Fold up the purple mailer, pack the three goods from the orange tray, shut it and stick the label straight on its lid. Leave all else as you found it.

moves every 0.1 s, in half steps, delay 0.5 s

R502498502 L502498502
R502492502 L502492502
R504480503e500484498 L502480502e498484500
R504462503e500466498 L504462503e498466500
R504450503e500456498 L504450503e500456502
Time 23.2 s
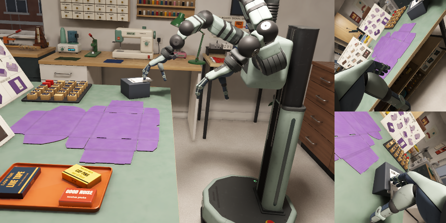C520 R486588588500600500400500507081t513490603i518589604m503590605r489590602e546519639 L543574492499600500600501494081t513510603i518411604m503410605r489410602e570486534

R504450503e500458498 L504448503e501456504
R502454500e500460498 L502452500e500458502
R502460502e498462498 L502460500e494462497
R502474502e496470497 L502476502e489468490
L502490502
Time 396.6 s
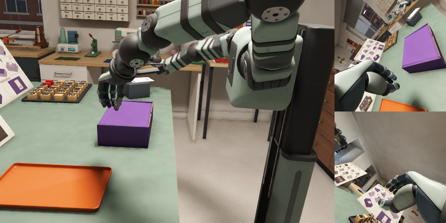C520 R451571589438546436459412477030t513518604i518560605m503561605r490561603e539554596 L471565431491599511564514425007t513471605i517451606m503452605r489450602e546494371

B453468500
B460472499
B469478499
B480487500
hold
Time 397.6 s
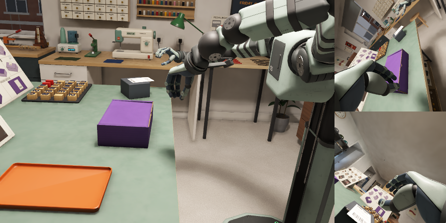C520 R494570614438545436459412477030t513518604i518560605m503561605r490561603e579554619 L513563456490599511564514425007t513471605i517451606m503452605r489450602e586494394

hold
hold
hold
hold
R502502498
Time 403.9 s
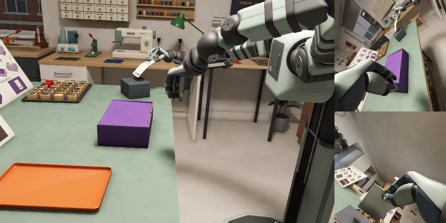C520 R481569605438545436459412477000t512532604i515540605m503541605r490540601e572556614 L512564455491599511564514425007t513471605i517451606m503452605r489450602e586494394

R457498399502510500500m500497499 L460504509
R459496400502510500500 L460504509500504500500
R461496398500510500500 L460504509
R465496396500512500500 L461504507498502500500
R474498394500512500500 L460504509498502500500
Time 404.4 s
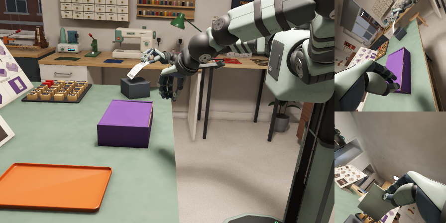C520 R472569589434545439458412480000t512532604i515540605m503541605r490540601e569543615 L505565457491599510564513424007t513471605i517451606m503452605r489450602e578493399

R484496393500512500500 L460504509498502500500
R494498392500512500500 L460504509498502500500
R501496391500512500500 L460504509
R504496392500512500500 L460504509498502500500
R507496390500512500500e469510447 L460504509
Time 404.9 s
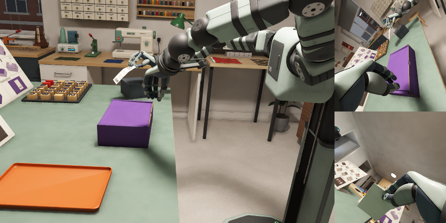C520 R461569563429545447456412484000t512532604i515540605m503541605r490540601e560538606 L494566459493599509562511422007t513471605i517451606m503452605r489450602e568493406

R515498391500512500500 L460504509500502500500
R524498394498512500500 L460504511498502500500
R536498398498514502500t501514495i502490496 L462504509498502500500
R544498399500514502500 L462502511498502500500
R552498402500514500500 L460504509498502500500
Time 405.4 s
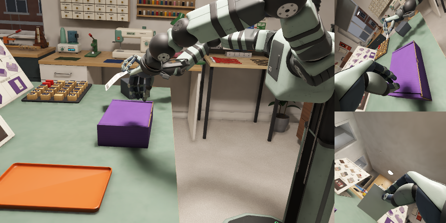C520 R459569534423546455454412489000t512532604i515540605m503541605r490540601e551537594 L482567462494600508560510421007t513471605i517451606m503452605r489450602e559495413

R555498405500514500500i500492497e482518421 L460504509498502500500
R557500407500514500500e486520411 L460504511500504500500
R554498416500512500500e490516412 L464502511
R533498450e497512447 L481502506498500500500
L497498504498500500500
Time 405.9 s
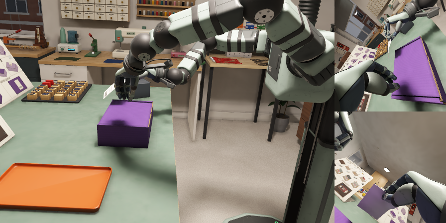C520 R466569507418545464454412494000t512532604i517539605m503541605r490540601e545540577 L471568464495600506559508419007t513471605i517451606m503452605r489450602e550500421

R503498504 L503496504
hold
R504502503498502502500
R502516502492510501500
R502530502488516500500
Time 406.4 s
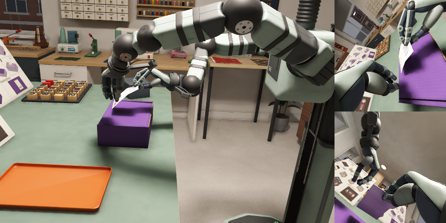C520 R477569487416546472453412498000t512532604i517539605m503541606r490540601e542543561 L463570466496600506557507418007t513471605i517451606m503452605r489450602e545505426

R504538503490514499500
R507540505494508499500
R513540506
R518538504
R520532503
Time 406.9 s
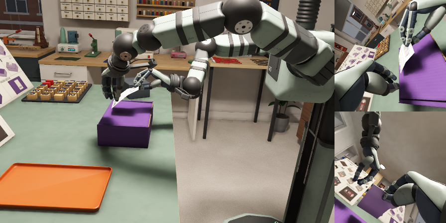C520 R477571488414544474453412504000t512532604i517539605m503541606r490540601e543546556 L463569466496600506557507418007t513471605i517451606m503452605r489450602e545505426

R520532501
R516530502
R514526502
R510512503
Rt502514494i500493497m501496497
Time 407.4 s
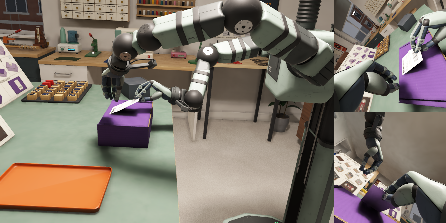C520 R479582488413544477453412510000t512532604i517539605m503541606r490540601e544553550 L463569466496600506557507418007t513471605i517451606m503452605r489450602e545505426

R504498503
hold
hold
hold
L503502508
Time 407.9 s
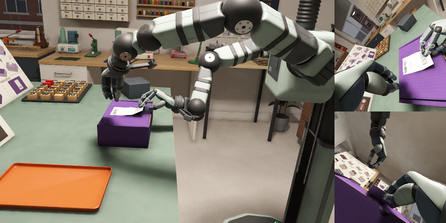C520 R482588488413544477453412509000t512532604i517539604m503541606r490540601e546557548 L463569466496600506557507418007t513471605i517451606m503452605r489450602e545505426

Rt502515495i500495498m500495498 L499520540
L494540576
L491550594
L494552592
L497550564500498502500
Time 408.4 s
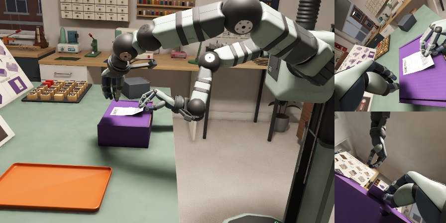C520 R482588488413544477453412509000t512531604i517539604m504541605r490540601e546557548 L463569466496600506557507418007t513471605i517451606m503452605r489450602e545505426

L501548536
L502538514
L501526504
L504520501
L504526501
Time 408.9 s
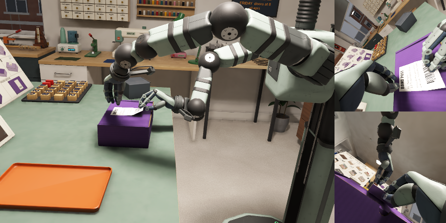C520 R482588488413544477453412509000t512531604i518539604m503541605r490540601e546557548 L461581485496600505557507418007t513471605i517451606m503451605r489450602e538512438

L504526501t499499500
hold
hold
Rt504523489i498491495m501493495r500499500
R502500500t505533481i497485492m501490493r501497499e494472483 Lt498500500
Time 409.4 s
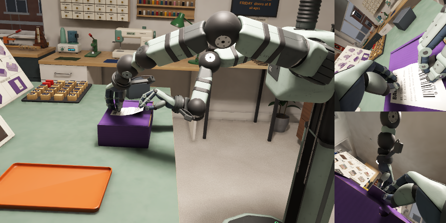C520 R482588488413544477453412509000t512531604i518539604m503541605r490540601e546557548 L460587488495600506558508419007t513471605i517451606m503451605r489450602e537516440

Ri497484492m501489493e492452473
R502500500t505533481m500488493e492446471 Lt497500500
Ri497483490e494450481
Re496454487 Lt497499500
Rt506532481e495458491
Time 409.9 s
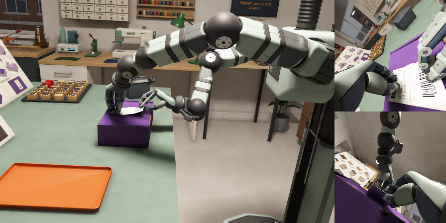C520 R482588488413544477453412509000t512532604i518539604m504541605r490540601e545555547 L460587488495600506558508419006t514470605i517451606m503451605r489450602e537516440

Re495462493
Re500464500 Lt497499499
Re500468502 Lt497500499
Re496472501
hold
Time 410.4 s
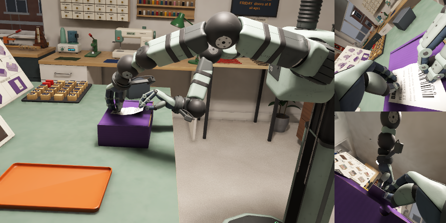C520 R482588488413543477454412509000t512533604i518540605m504541605r490539601e544543542 L460587488495600506558508419006t513470605i517451606m503451605r489450602e537516440

R504502503e499478504
Re499478504 Lm500499500
Lt498501501
Re499488504 Lt500497500i500503499m500501500
Lt500493498i500505498m500503499
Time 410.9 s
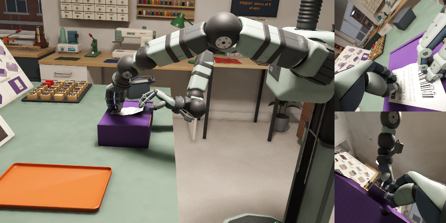C520 R482588488413543477454412509000t512533604i518540605m504541605r490539601e544536541 L460587488495600506558508419007t513471604i517451606m503452605r489450602e537516440

L504524501t500491498i500506498
Rt504523489i498487494m500491495 Lt499500501i500497501m500499500
R502498502t501507498i499496499m500497499r500499500 L503520504
R502496502500500498500t500499500i500501500m501500500r500501500 L503516504t498504502m500497501
Rm501501500
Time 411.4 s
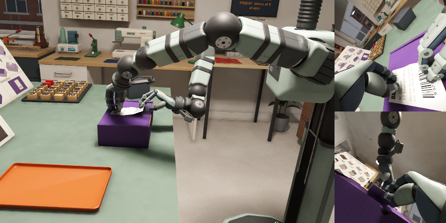C520 R482588488412542477455411509000t512533604i518540605m504542605r490539601e544532541 L460587488495600506558508419006t513471604i517453605m503452605r489450602e537516440

R502498502t500500499i501502500r500502500 L504518501t498503501
Rt500500499i500501500m500502500r500502500 Lt498503501
R502496502t500498500i500503500m500504500r500504500
R502498502t500493500i500509501m500510500r500507500
R504500503t500490500i500512501m500511500r500511500 Lt498504502
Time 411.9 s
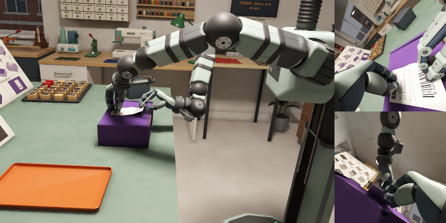C520 R482587488413543477454412509000t512531604i518541605m504542606r490540601e544531542 L460587488495600506558508419005t513469604i517451606m503451605r489450602e537516440

R512500502t500490500m499508500r499510501
R520498501t500493500r499508501
R526498500 Lt497503501
R532498500t501497500 Lt496503500
R530498500
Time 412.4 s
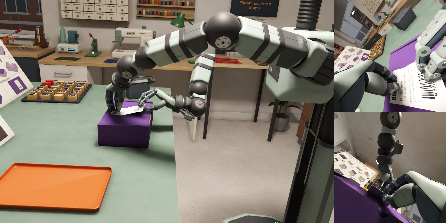C520 R482587489413543477454412509008t512527604i518546605m504549605r490545601e544531542 L460587488495600506558508419006t513469604i517451606m503451605r489450602e537516440

R528496504t501502500e497496508 Lt495503499
R527496506t500505500e496500514
R535492511t500506500
R544488516 Lt496504501
R546486518 Lt496504501
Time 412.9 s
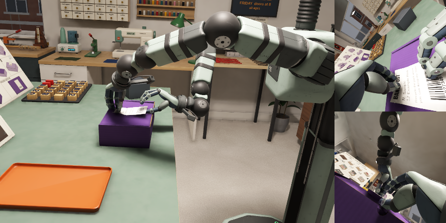C520 R487587489413543477454412509023t512518604i518554606m503555606r489555602e544529542 L460587489495600506558508419006t514470605i517451606m503451605r489450602e537516440

R529490512
Lt496504501
hold
R498502500
Lt496505501
